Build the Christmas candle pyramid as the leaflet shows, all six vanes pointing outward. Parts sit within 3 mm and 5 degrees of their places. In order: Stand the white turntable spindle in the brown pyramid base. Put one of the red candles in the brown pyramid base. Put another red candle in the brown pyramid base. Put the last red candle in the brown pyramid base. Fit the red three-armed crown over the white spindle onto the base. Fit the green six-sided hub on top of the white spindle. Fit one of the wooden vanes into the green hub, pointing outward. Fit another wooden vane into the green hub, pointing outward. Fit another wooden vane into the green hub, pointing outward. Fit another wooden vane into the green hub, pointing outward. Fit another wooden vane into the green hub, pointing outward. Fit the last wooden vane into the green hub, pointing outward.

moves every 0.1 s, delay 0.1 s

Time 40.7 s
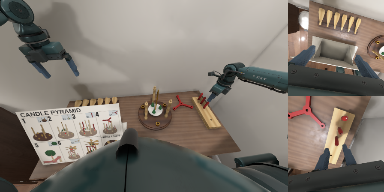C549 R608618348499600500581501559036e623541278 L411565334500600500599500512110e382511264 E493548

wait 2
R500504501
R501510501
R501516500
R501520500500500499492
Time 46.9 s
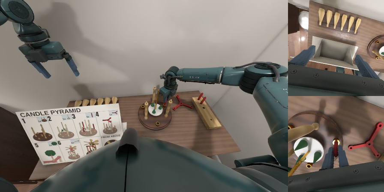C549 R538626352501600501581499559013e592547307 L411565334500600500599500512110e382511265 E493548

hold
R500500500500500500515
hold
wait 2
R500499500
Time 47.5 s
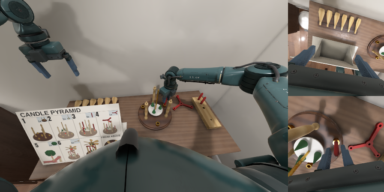C549 R538626352501600501581499559028e592547307 L411565334500600500599500512110e382511264 E493548

R500494500
R500487500
R500478501
R505471501
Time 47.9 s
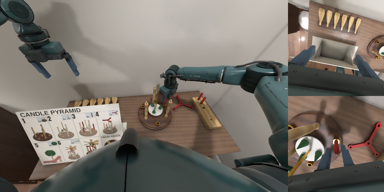C549 R538624352501600501581499559028e593546307 L411565334500600500599500512110e382511264 E493548

R518469502
R532474503
R544485504
R551495504499500500500
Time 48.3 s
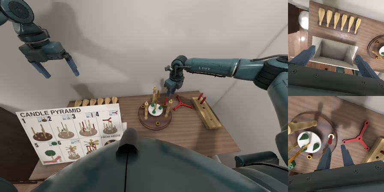C549 R545611353501600501581499559028e599540304 L411565334500600500599500512110e382511265 E493548

R554502504
R554505505500500500508e522498480
R553507505
R553508505
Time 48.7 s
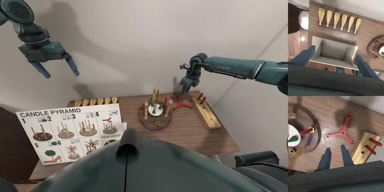C549 R568611355500600500581500559029e610540295 L411565334500600500599500512110e382511264 E493548

R553510504499501500500
R552509504
R550510504
R545509504
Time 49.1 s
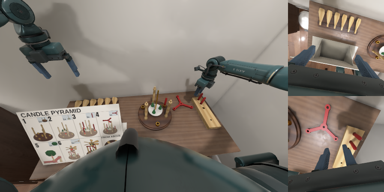C549 R592615357500600500581500559036e616542289 L411565334500600500599500512110e381511264 E493548

R532507502
R519504501
R508501501
R502500501
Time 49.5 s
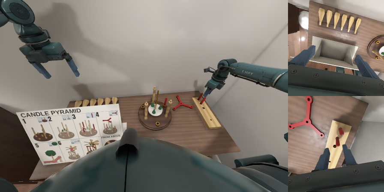C549 R606618358500600500581500558036e617543287 L411565334500600500599500512110e381511264 E493548

hold
hold
R500504500
R500510499
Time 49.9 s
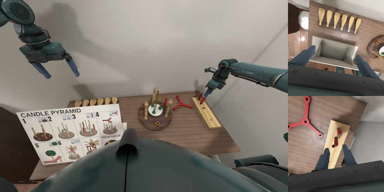C549 R607619358500600500581500558036e617543287 L411565334500600500599500512110e381511264 E493548

R501517499
R501521500500500500492
R500522500
R499520500
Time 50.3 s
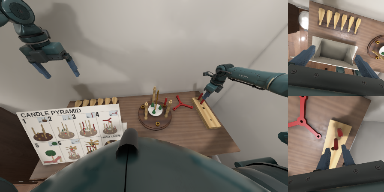C549 R607626358500600500581500558028e616546288 L411565334500600500599500512110e381511265 E493548

R500515500
R501509500
R500504500
hold
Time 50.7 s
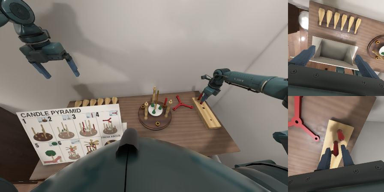C549 R607632358500600500581500558028e615549289 L411565334500600500599500512110e381511265 E493548

hold
R500500500500500500481
hold
hold
hold
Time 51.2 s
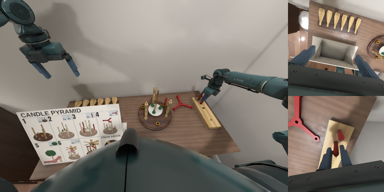C549 R607632358500600500581500558017e615549289 L411565334500600500599500512110e381511265 E493548

hold
hold
R500500500500500500495
R500500500500500500504
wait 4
R500496500
R500491500
R500484500
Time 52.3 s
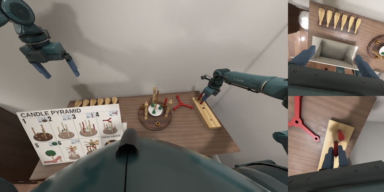C549 R607632358500600500581500558013e615549289 L411565334500600500599500512110e381511264 E493548

R497478498500499500500
R486473486500493500500e513485486
R473471472500486500500e518482478
R465477462500482500500
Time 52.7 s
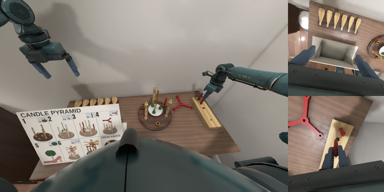C549 R604622355500600500578500562013e618544285 L411565334500600500599500512110e381511264 E493548

R460484458499480500500
R457490458499479501500
R455492460499479501500
R452492464500479500500
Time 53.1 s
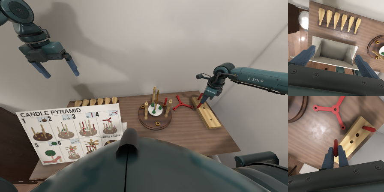C549 R588614338500600501557499582013e625540276 L411565334500600500599500512110e382511265 E493548

R449492468500478500500
R446493473499478501500e490496519
R444493478499478501500e483496528
R443492484500478500500
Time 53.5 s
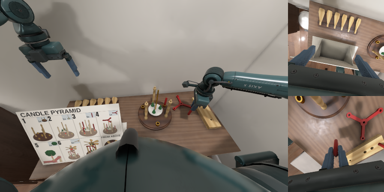C549 R565611323500600501527499596013e623539279 L411565334500600500599500512110e382511265 E493548

R441493488500479500500
R441495492500480501500
R443497494500480501500
R449506494500482500500
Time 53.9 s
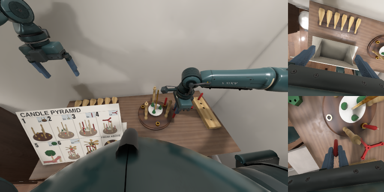C549 R540608318501600501494499600013e610539295 L411565334500600500599500512110e382511264 E493548

R456515495500485500500e461507527
R475518497500491501500e477507514
R492518499
R500517500
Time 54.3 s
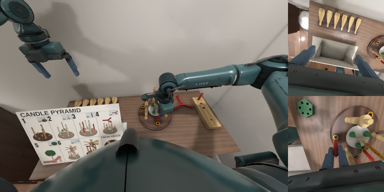C549 R522613316501600501472499596013e594542307 L411565334500600500599500512110e382511264 E493548

R501516500
R500512500
R500507500
R501503500
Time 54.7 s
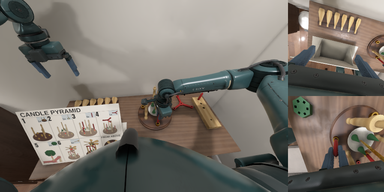C549 R522620316500600501472499596013e593545307 L411565334500600500599500512110e382511264 E493548

hold
hold
hold
R500501500
R501503500
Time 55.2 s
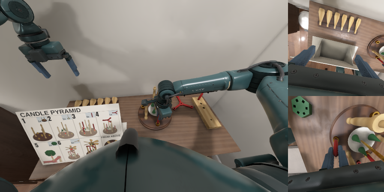C549 R522620316500600501472499596013e593546307 L411565334500600500599500512110e382511264 E493548

R501505499
R501506499
R500506500
R500506500
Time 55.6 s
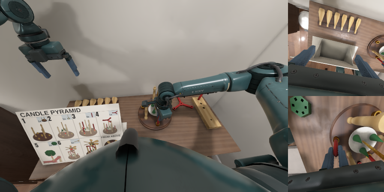C549 R522623315500600501472499596013e593547307 L411565334500600500599500512110e382511264 E493548

R500505500
R500505500
R500506500
R500506500
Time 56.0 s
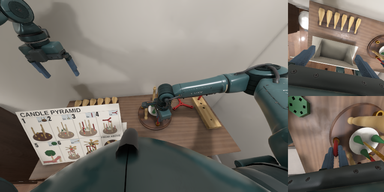C549 R522625316500600501472499596013e593548307 L411565334500600500599500512110e382511264 E493548

R500505499
R500504499
hold
hold
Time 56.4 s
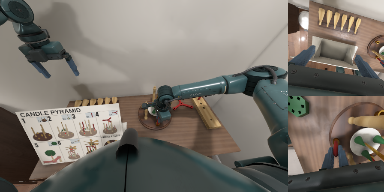C549 R522627316500600502472499596013e593549307 L411565334500600500599500512110e382511265 E493548

hold
hold
hold
R500501500499500500515
hold
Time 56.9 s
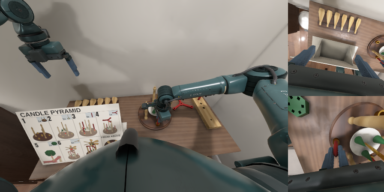C549 R522627316500600502472499596013e593549307 L411565334500600500599500512110e382511265 E493548

hold
hold
R500499500
R500494500
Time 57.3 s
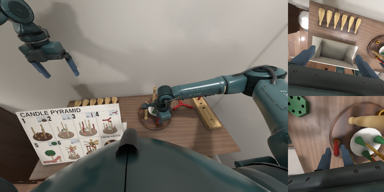C549 R522627315500600501472499596028e593549307 L411565334500600500599500512110e382511264 E493548

R500487500
R500477500
R504469500
R520469500
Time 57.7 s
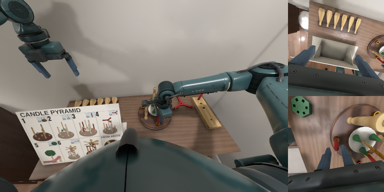C549 R522619315500600501472499596028e594547307 L411565334500600500599500512110e382511264 E493548

R540475499500499500500e537481476
R553487500
R559499502500499499500
R560505506
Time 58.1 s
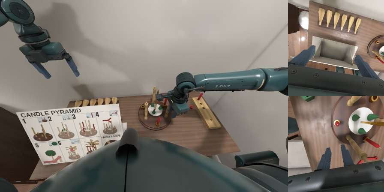C549 R541611315500600501471499596028e608540297 L411565334500600500599500512110e381511265 E493548

R559505511499498499500
R558505518
R555505524500499500508
R552506530500498500500
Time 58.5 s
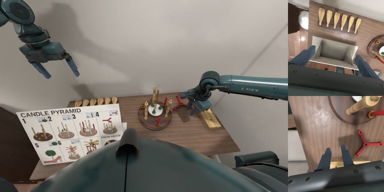C549 R567613321500600500469500595028e623540279 L411565334500600500599500512110e381511265 E493548

R549506535500498499500
R546505541500498499500
R541505544e492499516
R536505547500499499500
